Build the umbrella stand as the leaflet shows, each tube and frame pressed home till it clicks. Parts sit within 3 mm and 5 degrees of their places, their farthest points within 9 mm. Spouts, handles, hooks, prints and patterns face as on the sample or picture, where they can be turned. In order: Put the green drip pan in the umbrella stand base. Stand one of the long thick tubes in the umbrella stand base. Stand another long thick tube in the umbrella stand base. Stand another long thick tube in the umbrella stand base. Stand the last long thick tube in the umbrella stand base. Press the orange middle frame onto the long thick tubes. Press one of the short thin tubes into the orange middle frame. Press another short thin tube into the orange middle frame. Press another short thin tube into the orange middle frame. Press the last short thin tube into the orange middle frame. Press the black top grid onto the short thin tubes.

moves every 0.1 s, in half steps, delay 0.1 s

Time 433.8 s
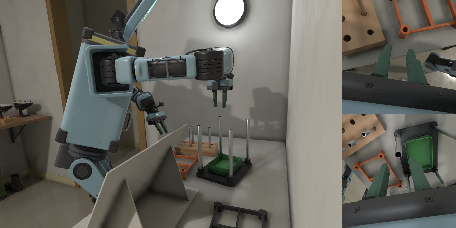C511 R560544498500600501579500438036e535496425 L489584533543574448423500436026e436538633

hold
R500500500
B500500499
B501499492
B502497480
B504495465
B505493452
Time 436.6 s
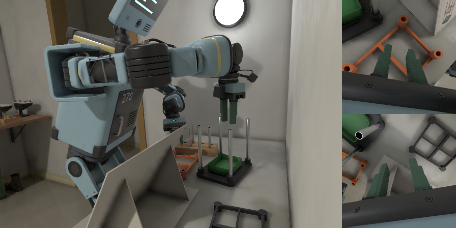C511 R550544419500600501537500407036e491496369 L506584485511574434401500484026e511538598

E516531
hold
hold
hold
hold
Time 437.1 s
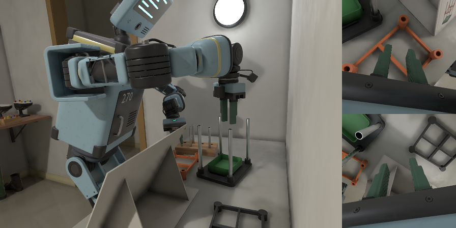C511 R550544419500600501537500407036e491496369 L506584485511574434401500484026e511538598

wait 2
R494494479 L498506500505494503510
R487486453 L496514501509488506500
R484480432 L494518499512480510500
R482480424 L494520501514474512500
R484484436 L494520503519472513500
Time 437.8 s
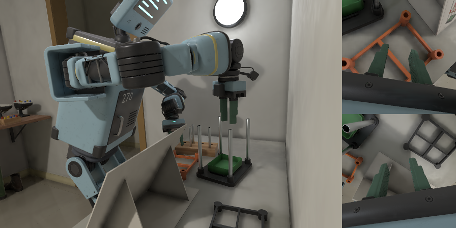C511 R547542410500600501536500407036e486495363 L505586485513578439403497475036e511541595

R487490453 L492518503519472513500
R494496477 L491514506519474515500
L491512508519474515500
R500500500 L491508508519472513500
L489508508519472513500
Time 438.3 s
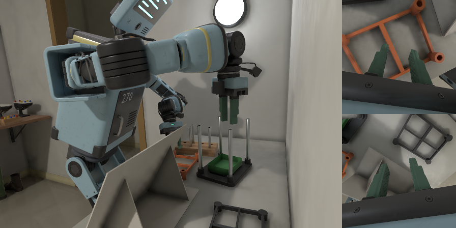C511 R545539400501600501537500407036e480494358 L503591486515589457414491450036e512549585

L489506508519472515500
L487504508519472515500
L487502508519472513500
L488500510517472513500e510508466
L486498511517472515500e521496468
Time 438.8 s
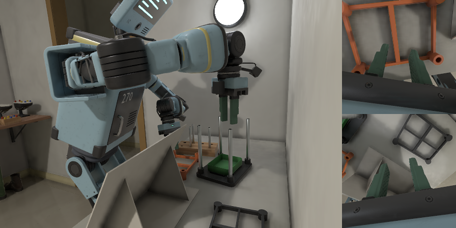C511 R545539400500600501537500407036e480494358 L500592488512597478431492428036e512555574

L488498510519474515500e524492467
L486496511519476513500e523490469
L486494511516476511500e522488474
L491496508512480510500e517488483
L493498505507488507500e512492488
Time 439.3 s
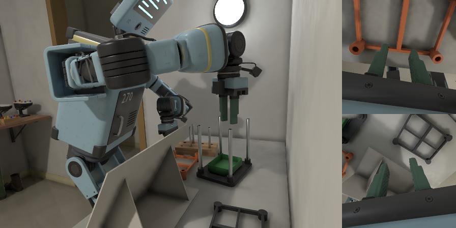C511 R545539400500600501537500407036e480494358 L496591492503600496452498412036e518553566

L496498503505494503500e507496493
hold
hold
hold
L505516495e508490501
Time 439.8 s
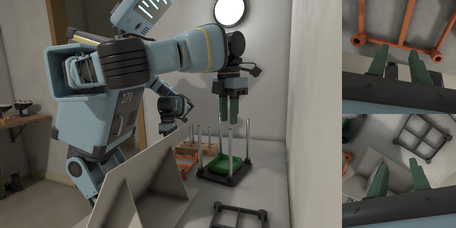C511 R545539400500600501537500407036e480494358 L495591492500600500457501409036e520552564

L512534488e514484499
L519550482498502500500e508492499
L523562482
L518564485
L510560490
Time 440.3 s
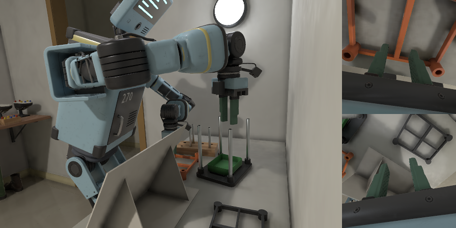C511 R545539400500600501537500407036e480495358 L499601489500600500457500410036e521551564

L505548495
L502532500
L500516500
hold
hold
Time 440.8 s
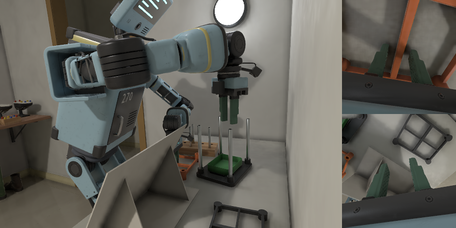C511 R545539400500600501537500407036e480494358 L501613488500600500457500410036e519553563

L498498500500500500464
hold
L500500500
hold
hold
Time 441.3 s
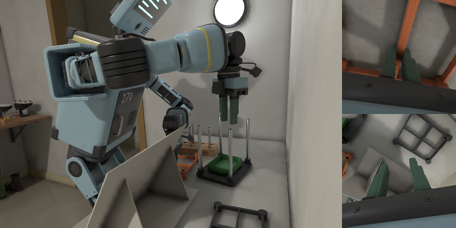C511 R545539400500600501537500407036e480494358 L500612488500600500457500410011e519553563

hold
L500478500
L500452500
L502424500500502500500
L504406497500506502500
L504398497500508502500e540458483
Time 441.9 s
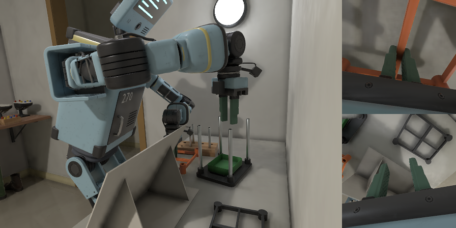C511 R545539400500600501537500407036e480494358 L501603488500600499456500410010e522550563

L504396497500508500500e555430476
L508394497500508500500e566402474
L511394496500508500500e560394475
L515396493500508502500e549394481
L525400491500508502500e534406486
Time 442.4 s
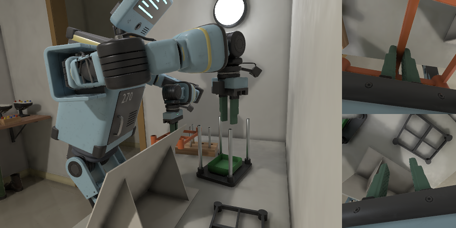C511 R545539400500600501537500407036e480495358 L502574487500600499449500414010e536530557

L540412487500506500500e521428494
L558424481500506500500e516430499
L573432475500508500500e514424501
L580438471500508500500e510440498
L584444468498508500500e504458491
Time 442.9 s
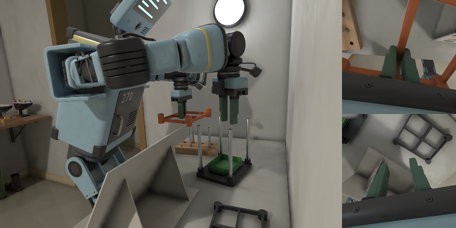C511 R545539400500600501537500407036e480494358 L515551483499600500443500418010e542507555

L584448468498508498500
L582452469500508498500
L574456468500506498500e504450477
L558466473e502452479
L539480481e499474486
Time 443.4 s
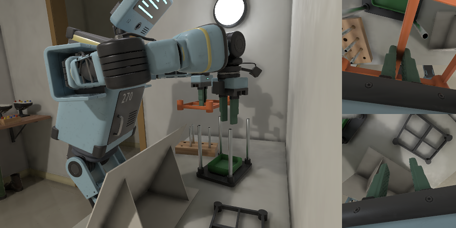C511 R545539400500600500537500407036e480495358 L537537474499600500438499422010e544496551

L519492491
L506498497
hold
hold
L513518502
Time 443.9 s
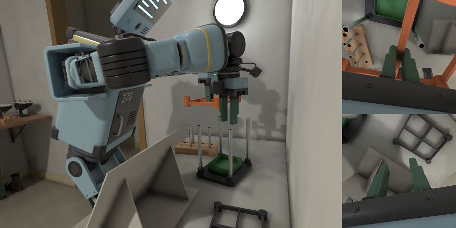C511 R545539400500600501537500407036e480494358 L542535472500600499438499422010e544493549

L527536501
L535552502502500502500
L539558501
L537560501
L533558502
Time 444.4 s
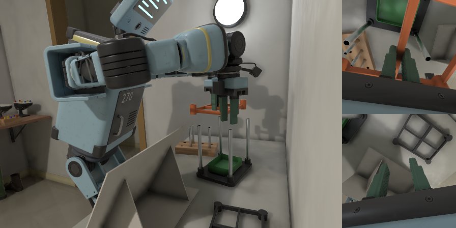C511 R545539400500600501537500407036e480494358 L550545472499600501437500422010e544498549

L521548502
L506536501
L500526500
L500522500
L500524502
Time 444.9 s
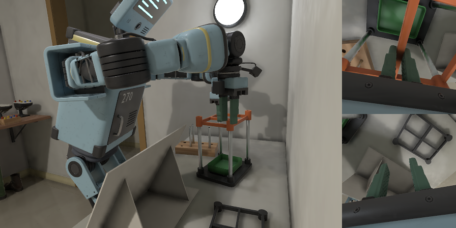C511 R545539400501600501537500407036e480494358 L554556472500600500437500422010e543504549

L500518502
L500510502502500500500
hold
hold
hold
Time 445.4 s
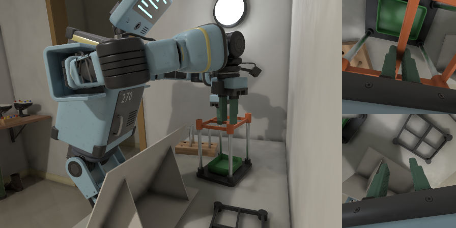C511 R545539400500600501537500407036e480494358 L554559472500600500437500422010e543505549

L500518502
L500526502
L500532502
L500538502
L501538504
L501536504
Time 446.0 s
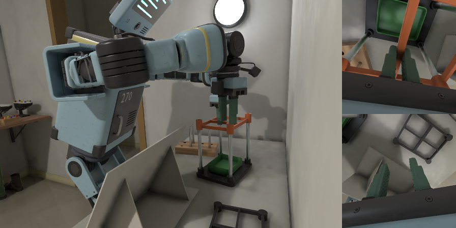C511 R544539400501600501537500407036e480494358 L554559472500600500437500422010e543505548

L501528504
L501522504
L501520504
hold
hold
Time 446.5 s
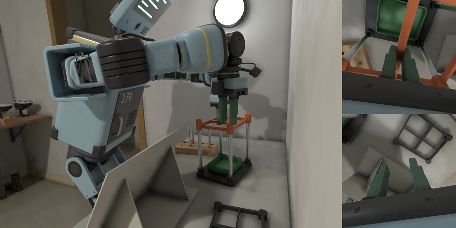C511 R544539400500600501537500407036e480494358 L554559472500600500437500422010e543505549

hold
L500508502
L500496502
L500494502
hold
hold
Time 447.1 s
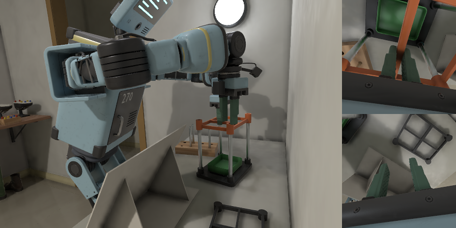C511 R545539400500600501537500407036e480494358 L554559472500600500437500422010e543505549

L500494502
hold
L500494502500500502525
hold
hold
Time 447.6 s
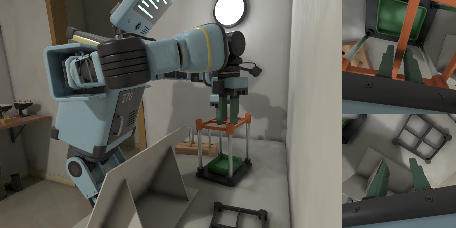C511 R545539400501600501537500407036e480494358 L554559472500600500437500422025e543505549

hold
L500498500
L500480500
L498460498
L498454498
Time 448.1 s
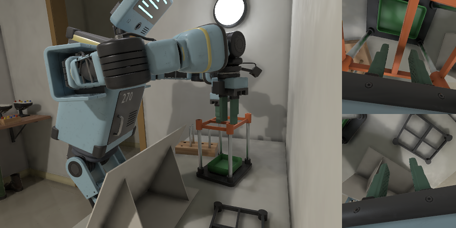C511 R545539400500600501537500407036e480494358 L554555472499600501437500422035e543504549

L500462498
L500478500
hold
L500500500
hold
R500498500 L500498500
R500482500500500498500e498498502 L500484500500500498500e496488499
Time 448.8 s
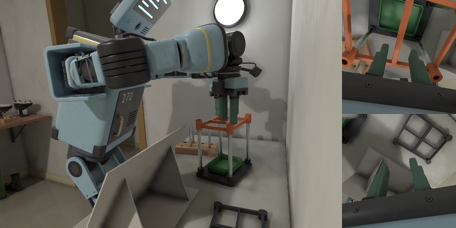C511 R545539400500600501537500407036e480494358 L554548472499600501437500422035e544500548

R500460500e496490509 L502462500499500496500e487468498
R500444500499500496500e493476516 L500446500e479452498
R500450500e489470520 L498450500e475452496
R500468502e490472522 L500466500e473458495
R500488500501500504500e494484521 L500488500500500502500e477474494
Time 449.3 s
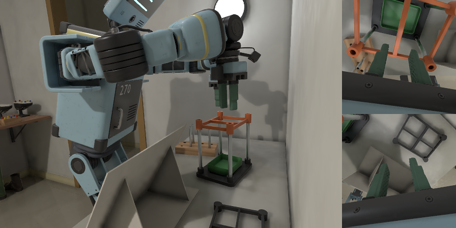C511 R545528400503600500537499407036e479490361 L554537472501600500437501422035e540491548

R500510500e499506514 L500510500501500504500e487498496
R500516500501500504500 Le500510498
L500504500
R502492500
hold
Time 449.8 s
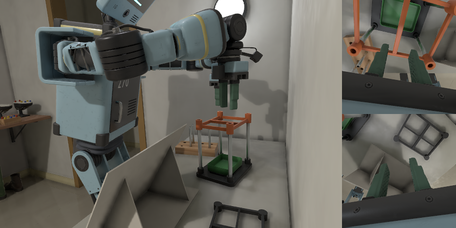C511 R545528400500600501537501407036e478489364 L554538472499600501437500422035e537489547

R498504498 L497500505
R497518494500496500500 L491510518
R496528489500490500500 L482520536
R494532487500478500500 L471530554
R494530489500468498500 L467538567
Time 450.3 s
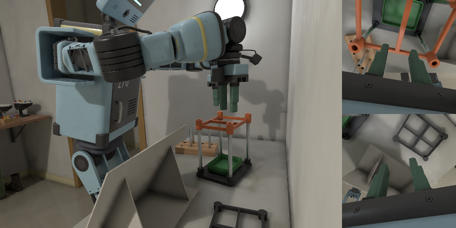C511 R544531398500600501540501408036e477491363 L552539476499600501437500422035e537490552

R494530491500464498500 L469542577
R494528489500462500500 L474544582
R494528489500462500500 L485542584
R494530489500462500500 L495542586
R496528489500462500500 L508540588
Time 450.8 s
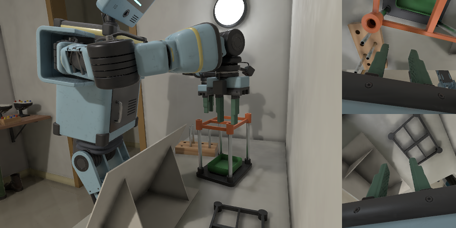C511 R543539395500600501568500427036e474494361 L545551497499600500437500422035e532496573

R496528489500462500500 L515540585502500498500
R494530489500462500500 L518542578
R494530489500462500500 L518544566500500500500
R494528489500462500500 L514538542
R496530491500462500500 L508530521
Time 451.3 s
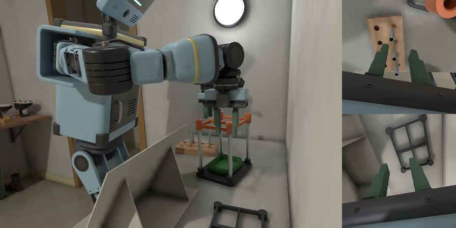C511 R541547392500600500590500456036e471497360 L548562518500600500437500422035e523499591

R496530489500462500500 L503516508
R496528489500462498500
R494528489500462498500
R492530489500462500500
R494530489500462500500 L500500500
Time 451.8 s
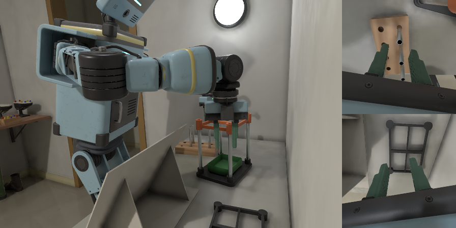C511 R539556389500600500600500495036e468500358 L549566521500600500437500422035e522500593

R496528489500462500500
R496528491500462500500
R494530489500462500500
R494530489500462500500
R494528489500464500500
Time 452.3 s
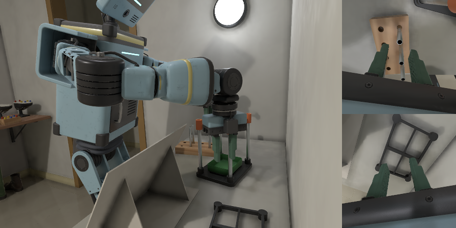C511 R538564386500600500596500528036e467502358 L549566521500600500437500422035e522500593

R496528491500464500500
R494530489500462500500
R494530489500462500500
R496528489500462498500
R496528491500462498500
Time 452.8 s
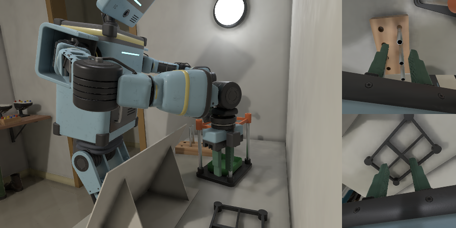C511 R537572383500600500580500560036e465504357 L549566521500600500437500422035e522500593

R494530491500462500500
R494530491500462500500
R496530489500462500500
R494530489500464500500
R494530491500468500500
